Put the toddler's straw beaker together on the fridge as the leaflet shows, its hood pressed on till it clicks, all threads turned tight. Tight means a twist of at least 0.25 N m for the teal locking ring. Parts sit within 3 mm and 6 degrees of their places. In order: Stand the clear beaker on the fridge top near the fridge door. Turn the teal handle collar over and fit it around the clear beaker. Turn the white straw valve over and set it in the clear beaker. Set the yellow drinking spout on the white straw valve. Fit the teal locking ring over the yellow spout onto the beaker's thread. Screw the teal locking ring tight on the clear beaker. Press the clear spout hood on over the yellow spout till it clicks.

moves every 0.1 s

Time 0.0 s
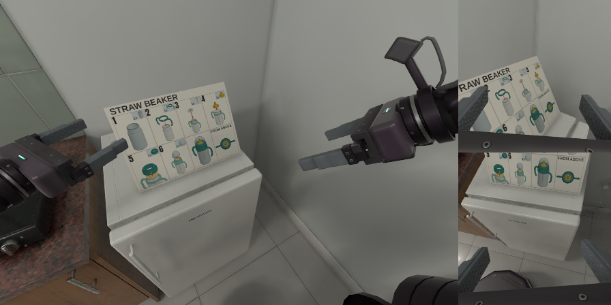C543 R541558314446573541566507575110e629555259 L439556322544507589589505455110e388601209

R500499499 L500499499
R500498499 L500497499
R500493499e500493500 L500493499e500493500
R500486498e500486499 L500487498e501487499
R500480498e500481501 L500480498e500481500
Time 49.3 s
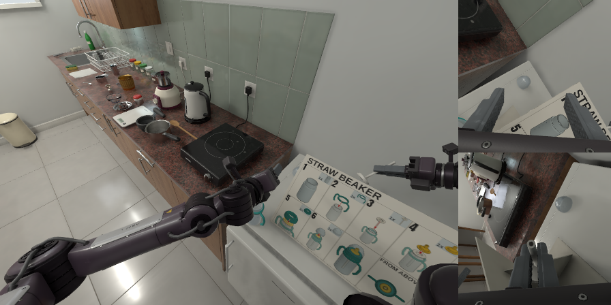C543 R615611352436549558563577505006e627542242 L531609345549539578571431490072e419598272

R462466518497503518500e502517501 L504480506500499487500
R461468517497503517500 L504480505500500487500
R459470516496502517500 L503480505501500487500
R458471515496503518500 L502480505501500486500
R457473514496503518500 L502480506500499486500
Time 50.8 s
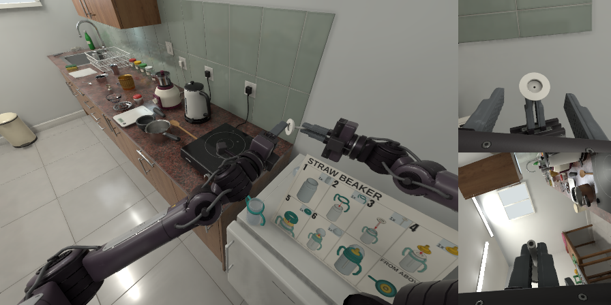C543 R556584368423502563488598482006e629560250 L536582355560501580514402490072e426604269

R499499498500500500500
hold
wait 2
R498499498
hold
R499499498
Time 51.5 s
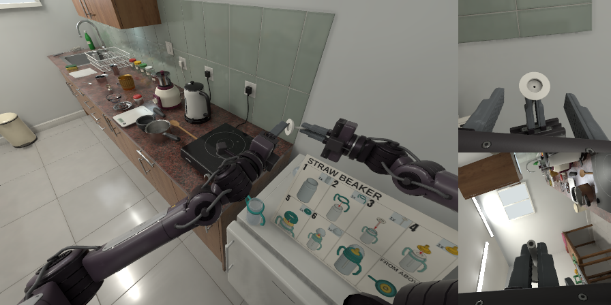C543 R556584368423502563487598482006e629560251 L536582355560501580515402490072e425604269

hold
hold
L503499505
L507498511500499500500
L510498515
L512499516
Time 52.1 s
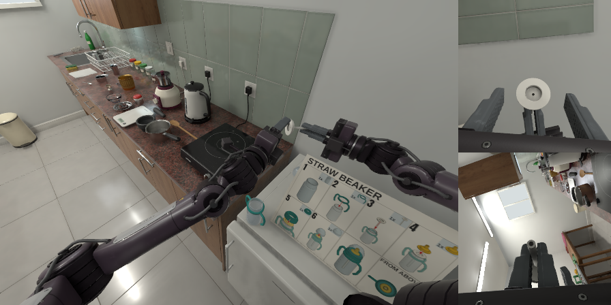C543 R556584368423502563487598482006e629560251 L539581361560501580515402490072e430602272

L512500516
L510499513500500500460
L505498507501500500460
L501499502500500500460
hold
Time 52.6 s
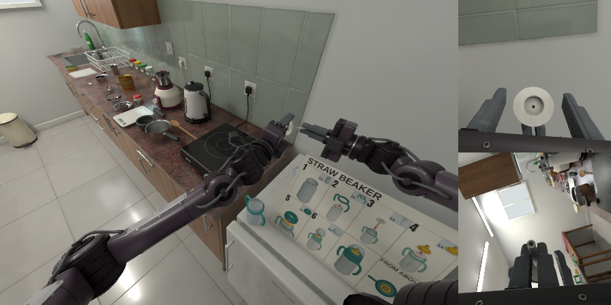C543 R556584368423502563487598482006e629560250 L543581366560501580515402490059e435600275

L499499498500500500460
L499499498501500500460
L499499498500500500490
L499499498500500500490
L499499498500500499490
hold
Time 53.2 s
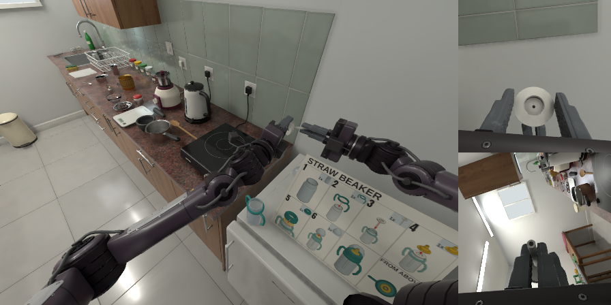C543 R556584368422502563488598482006e629560250 L543582366560501580515402490048e435600275

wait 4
R499499499500500500530
hold
hold
L499498498
hold
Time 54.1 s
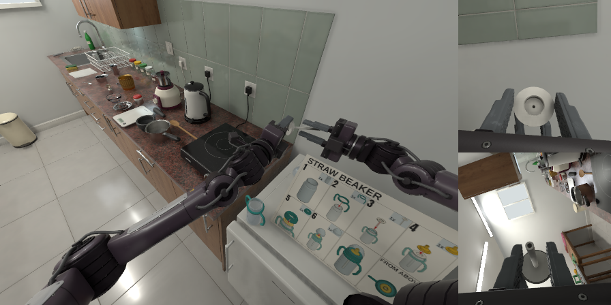C543 R556584368423502563488598482034e629559251 L543581366560501580514402490048e435600275

hold
hold
hold
R504498494
R512498487
R518498483
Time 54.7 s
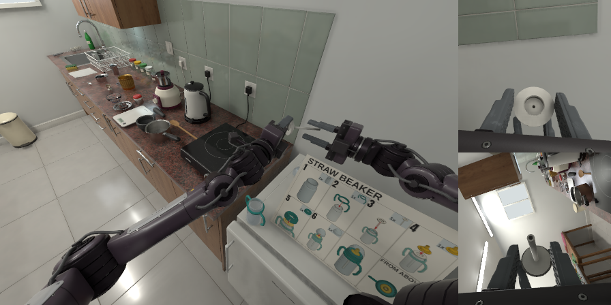C543 R560584365423502563488598482036e629560247 L543581366560501580514402490048e435600274

R519498481
R515500485501500497500 L496504496501501504500
R507501493503499491500 L488514492502502511500
R502501497503499486500 L483521489502503516500
R501501498503499484500 L482522489502503517500
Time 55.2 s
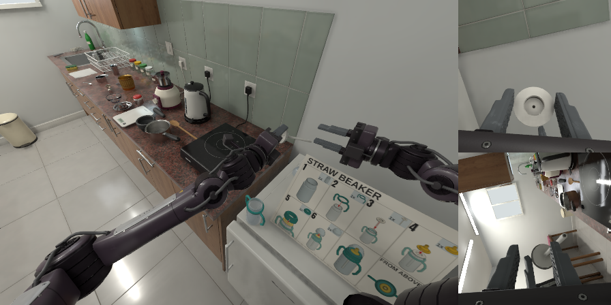C543 R565585360423511563503599486036e628557240 L538588363561510578531406487048e429599274

R502501497503499485500 L484520488502503517500
R503500497503500485500 L486520487502504517500
R504501498503500485500e501496500 L488519488502504517500
R503501498504499485500 L488518488502503517500
R503500498504499485500 L489517489502503517500
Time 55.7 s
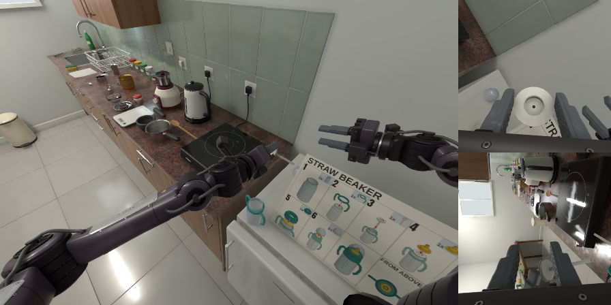C543 R567585360428528563531595493036e628553239 L532599357560527575559421481048e419595274

R503500498503500485500 L489516489502503517500
R503501498503500484500 L490515489501503516500
R503501497503499484500 L491515488501504517500
R503500497503499485500 L492514488502504517500
R504500498503500485500 L493512489502503517500
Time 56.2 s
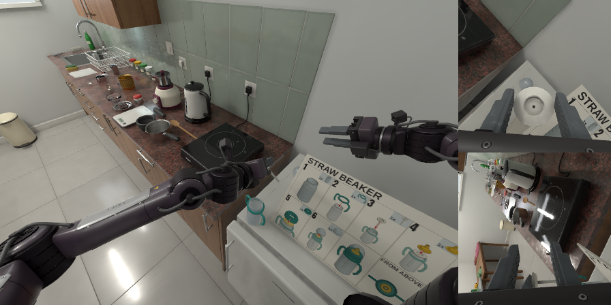C543 R570586360438544565557582498036e628549238 L527608352554543573579444474048e415590275

R504501498503500485500 L494511489502503517500
R504500498503499485500 L495511489502503517500
R503500498503499485500e501499505 L496510489502503516500
R503500498503500485500 L497509489502503516500
R504500498504500485500 L498508489502503517500
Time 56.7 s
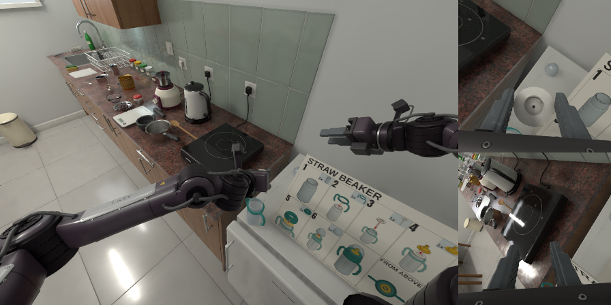C543 R572587359452556568578563504036e628548239 L525614346542556572591473468048e418585279

R504500497503499485500 L499508489501504517500
R504499498503499485500 L499507490501503517500
R504499498503500485500 L500505490502503517500
R502500498503500488500 L501502492502502513500
R500499498 L500500495501501506500
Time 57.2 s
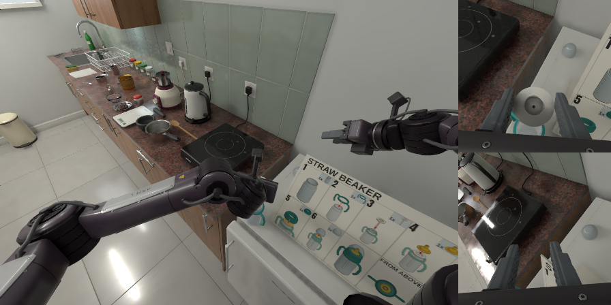C543 R574588359466562571591541508036e628546240 L525617342529564571593500462048e427583283

hold
hold
hold
L498510497499500500500
L498521495
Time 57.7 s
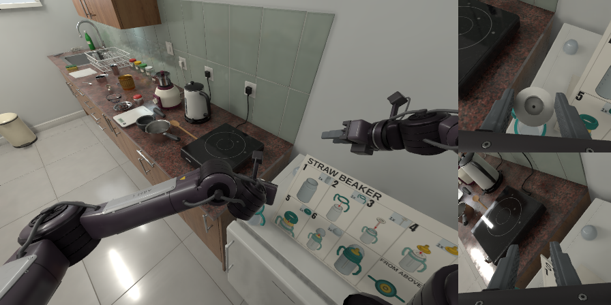C543 R574587359466562571591541508036e628546240 L525620342529565571593500462048e427584283

L498528496
L499532497
L499535498
L499535498
L499530498
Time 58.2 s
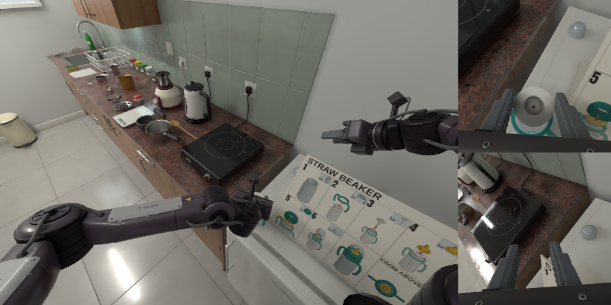C543 R574587359466562571591541508036e628546240 L525639341529565571593500462048e425584282

L499524498
L499515499
L499507499500500500516
L499502498
hold
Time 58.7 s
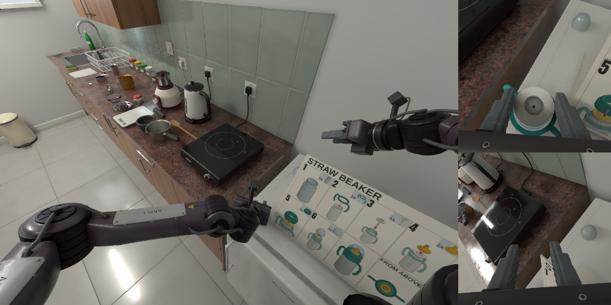C543 R574587359466562571591541508036e628546240 L525645341529565571593500462048e426584282

hold
hold
hold
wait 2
R512505500500499497504 L499497498
R525513500499499495500 L498494496
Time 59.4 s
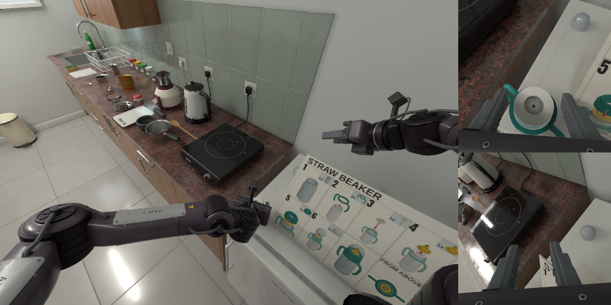C543 R577588359467563571591540508036e628545240 L525645341529565571593500462064e426584282

R533523501499500494500 L497492495
R537531501499500493500e500499500 L497490494
R537537501499499493500e500500504 L497489493
R534539501499499493500e501498505 L497489493
R532541500499499493500e501500509 L497490493
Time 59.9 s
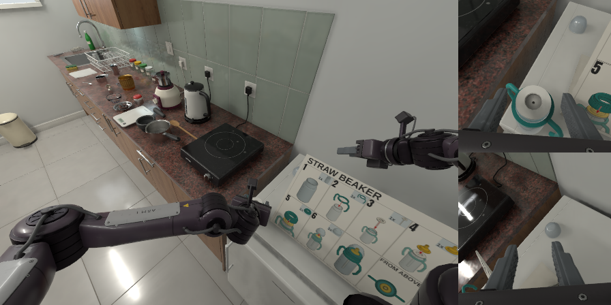C543 R596606361474568569596528509040e627544240 L523640338529565571593500462064e423584282

R531541500500500494500 L496489493
R530542500500500494500 L495491491
R530541501499500494500 L495492489
R531541501499500494500 L495496487
R531541500499499494500 L494498487
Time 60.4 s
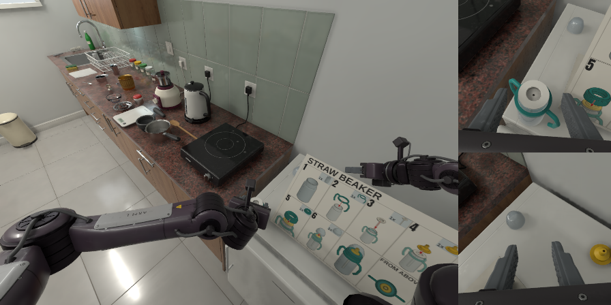C543 R613630362481571567598517509040e628545247 L521635333529565571593500462064e420585280

R531541500499499494500 L493501486
R532539501499500493500 L493503485
R535537501499500493500 L493504486
R537534501499500493500 L493504486
R534526501500500493500 L494504488
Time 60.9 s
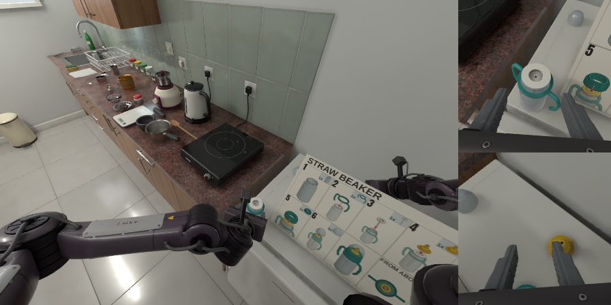C543 R632652364489575565599506510040e628550260 L518637326529565571593500462064e416585278

R527517500500499494500 L495503491
R515507499 L497501494
R504501499
R500498499500501499500
hold
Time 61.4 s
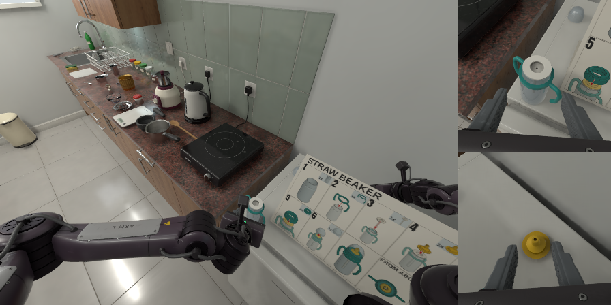C543 R640657364493575565599500511040e627553264 L517638323529565571593500462064e415584278

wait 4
R500498499
hold
hold
hold
R498506502
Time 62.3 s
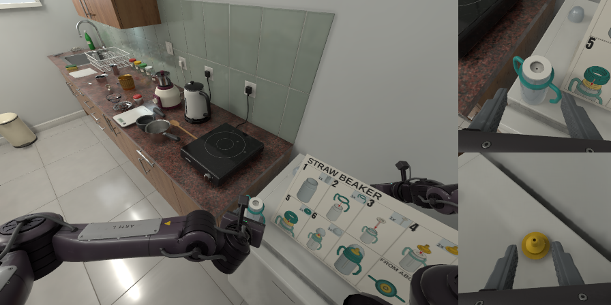C543 R640656364493575565599500511040e627552264 L517638323529565571593500462064e415584278

R498513507
R497517510
R497518510
R498517509
R498514508500500500460
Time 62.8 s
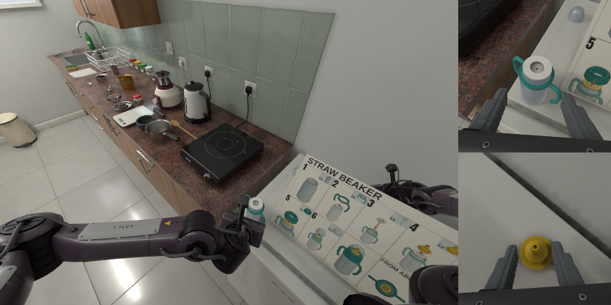C543 R639666370493576565599500511040e624559273 L517638323529565571593500462064e415584278

R498508505
R499502501
hold
hold
hold
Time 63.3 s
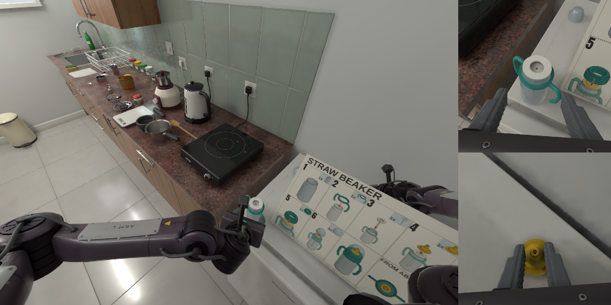C543 R639668371493576565599500511015e623561275 L517638323529565571593500462064e415584278

R499499499
hold
hold
R499489499
R497479500500499500500
R486472508500497500500
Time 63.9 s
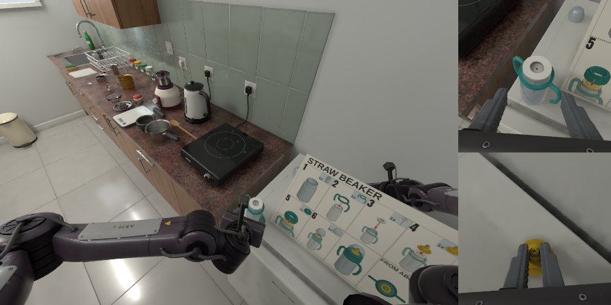C543 R639664371493576565599500511013e624559273 L517638323529565571593500462064e415584278

R471470516500495500500
R462471521500493500500
R459473522500492500500
R457473522500492500500
R456471520500491500500
